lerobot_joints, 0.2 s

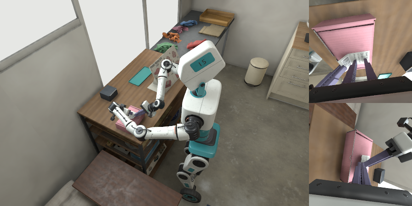R joints 102 4 -117 108 -136 76 35, 521 34 954, 75 5 -66, 66 -11 74, 0. L joints 78 17 -74 50 106 -79 110, 588 23 944, -9 -57 -82, 99 -16 0, 28. Torso joints 387. Base. Camera -28 985 2232, 26 -63 -73, -94 -33 -4
{"right_j1.pos": 101.9, "right_j2.pos": 3.6, "right_j3.pos": -117.1, "right_j4.pos": 108.1, "right_j5.pos": -136.3, "right_j6.pos": 76.3, "right_j7.pos": 34.9, "right_grip.pos": 0, "left_j1.pos": 77.6, "left_j2.pos": 16.7, "left_j3.pos": -73.8, "left_j4.pos": 50.4, "left_j5.pos": 105.5, "left_j6.pos": -78.8, "left_j7.pos": 109.9, "left_grip.pos": 22, "t1.pos": 387.0, "forward.pos": 0.0, "left.pos": 0.0, "turn_left.pos": 0.0}

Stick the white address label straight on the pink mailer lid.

{"right_j1.pos": 101.9, "right_j2.pos": 3.7, "right_j3.pos": -117.1, "right_j4.pos": 108.0, "right_j5.pos": -136.2, "right_j6.pos": 76.2, "right_j7.pos": 34.7, "right_grip.pos": 10, "left_j1.pos": 76.8, "left_j2.pos": 16.4, "left_j3.pos": -73.8, "left_j4.pos": 49.7, "left_j5.pos": 105.3, "left_j6.pos": -78.3, "left_j7.pos": 109.0, "left_grip.pos": 22, "t1.pos": 387.0, "forward.pos": 0.0, "left.pos": 0.0, "turn_left.pos": 0.0}
